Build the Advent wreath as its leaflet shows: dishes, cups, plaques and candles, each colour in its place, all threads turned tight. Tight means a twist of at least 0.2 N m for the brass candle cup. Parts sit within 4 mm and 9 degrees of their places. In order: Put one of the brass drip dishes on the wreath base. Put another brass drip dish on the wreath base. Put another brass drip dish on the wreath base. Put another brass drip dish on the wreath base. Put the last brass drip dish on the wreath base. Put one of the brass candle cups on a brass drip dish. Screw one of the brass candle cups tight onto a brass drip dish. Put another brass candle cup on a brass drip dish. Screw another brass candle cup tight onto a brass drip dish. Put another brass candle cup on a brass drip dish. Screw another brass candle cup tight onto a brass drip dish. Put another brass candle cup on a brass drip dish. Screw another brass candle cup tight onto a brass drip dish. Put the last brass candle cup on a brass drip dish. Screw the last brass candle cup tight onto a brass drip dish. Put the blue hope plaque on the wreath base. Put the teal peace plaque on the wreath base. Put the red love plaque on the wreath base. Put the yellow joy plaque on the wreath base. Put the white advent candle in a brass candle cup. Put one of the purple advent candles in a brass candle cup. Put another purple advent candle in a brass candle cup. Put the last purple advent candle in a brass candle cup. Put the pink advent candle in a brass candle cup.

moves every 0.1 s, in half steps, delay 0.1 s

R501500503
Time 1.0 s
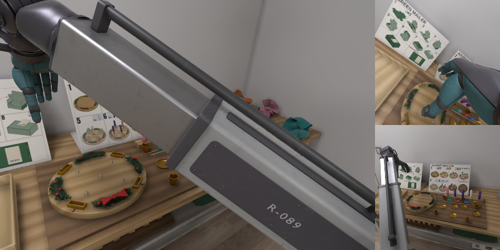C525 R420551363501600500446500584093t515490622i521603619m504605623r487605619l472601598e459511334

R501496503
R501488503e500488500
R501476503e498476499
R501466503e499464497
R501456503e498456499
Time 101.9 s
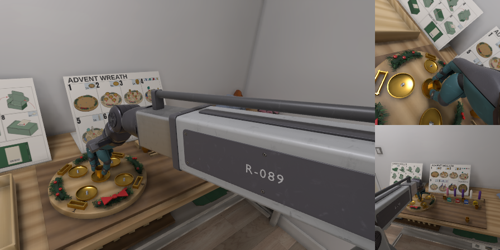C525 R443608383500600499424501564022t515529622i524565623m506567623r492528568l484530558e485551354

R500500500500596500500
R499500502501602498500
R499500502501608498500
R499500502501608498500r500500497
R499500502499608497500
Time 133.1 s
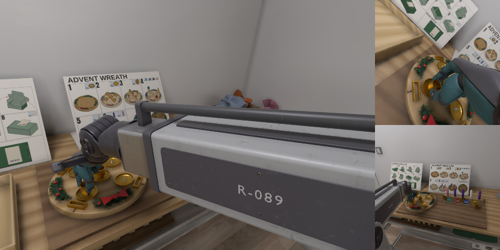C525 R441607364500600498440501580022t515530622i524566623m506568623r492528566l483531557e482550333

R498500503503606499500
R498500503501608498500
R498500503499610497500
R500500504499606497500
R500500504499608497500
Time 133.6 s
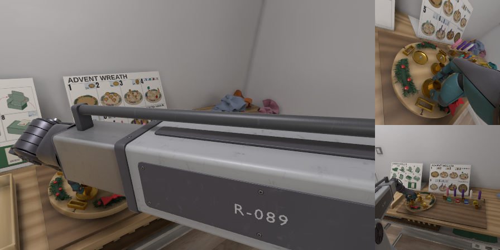C525 R440607364499600500533501594022t514529622i524566623m506567623r492528565l483531557e460551326

R501500503498608499500
R501500503498608499500
R501500503497608498500
R500498504497594498500
R501498503498556496500
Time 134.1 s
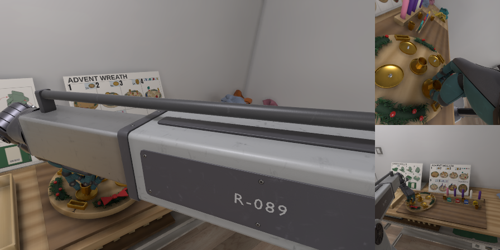C525 R440607364499600501597501524022t515529622i524566623m506567623r492528565l483531557e438551341

hold
hold
Ri499494498m500496499
R501500503499496502500t501505499i499497500m500498500r500500499
R501500503499494502500t500499500i500501500m500501500r500500499
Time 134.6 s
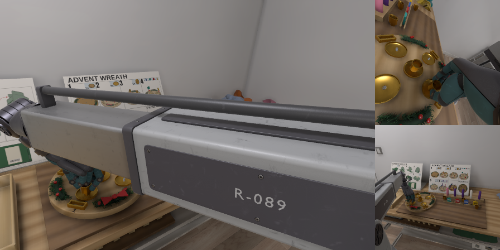C525 R440607365500600500600500509022t515529622i524566623m506567623r492528565l483531557e434552347

R500498500500484500500r499500500
R500500500500450500500t500499500r499500500
R500500500500414500500t500499500i500501500m500501500r500500499
R500500500502396501500t500498500i500502500m500502500r500500499
R500498500502394501500t500495500i500509500m500505500r500500502l500500502
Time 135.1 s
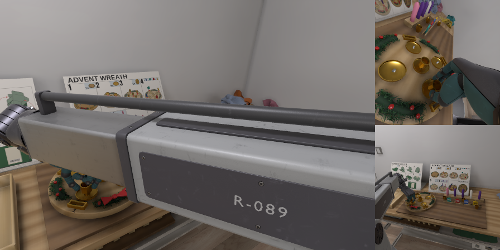C525 R440607364500600499585501553027t515527622i524568624m506569623r492528566l483531557e439551338

R503498499503394499500i500507500r500501506
R503500499502394501500i500504499l499500508
R503500499502392501500i500499499m500500499r500502508l499501507
R502500501502392501500m500499500r499502507l499501507
R503500502501394503500i500498500r499502505l500501506
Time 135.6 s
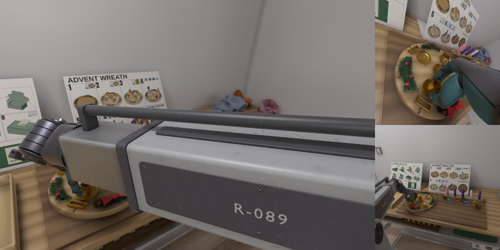C525 R440607364501600499502501600036t515523622i524574623m506573623r492529574l482531564e462551326

R504500500501394503500l500501505
R503498502501400503500r500501501l500501504
R504498505501406503500
R504498505501408503500
R504498505501408503500
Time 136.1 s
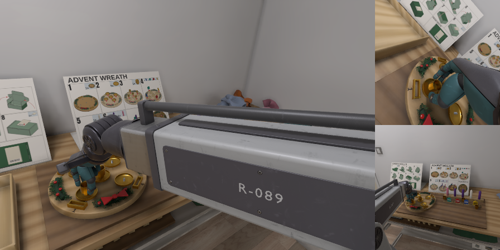C525 R441607363501600500421501561035t515522622i524572623m506573623r491531578l482532570e483550334

R501498505499404502500
R501500505499398502500
R501500505499394502500
R501500505499394502500
R501498505497394501500
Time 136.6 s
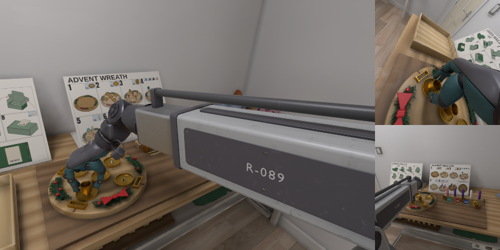C525 R441607364500600501404501473035t515522622i524572623m506573623r491531578l482532570e485551355

R500498504498392499500
R500500504498394499500
R500500504498392499500
R500500504499392497500
R498498503499392497500
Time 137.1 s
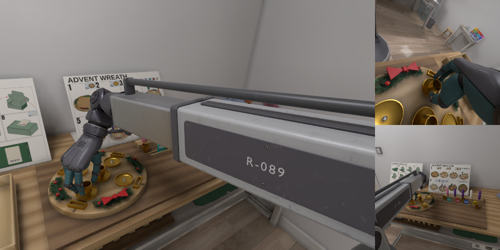C525 R441607364499600501471501404035t515522622i524572623m506573623r491531578l482532570e466551374

R500498504498414496500
R501498503498454496500
hold
hold
hold
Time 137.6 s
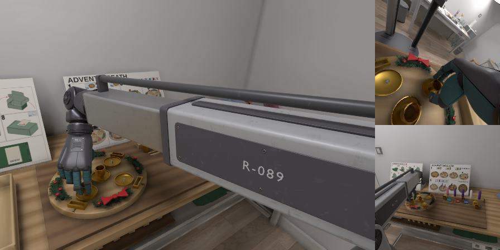C525 R441607365500600500520500402035t515522622i524572623m506573623r491531578l482532570e450552375

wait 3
Rt500503500i500495500m500496500
Rt500507500i500494500m500493500
Rt500505500i500494500m500495500
R501500503500506500500t500504500i500494500
R502500501499544502500t500504500i500498500m500500499
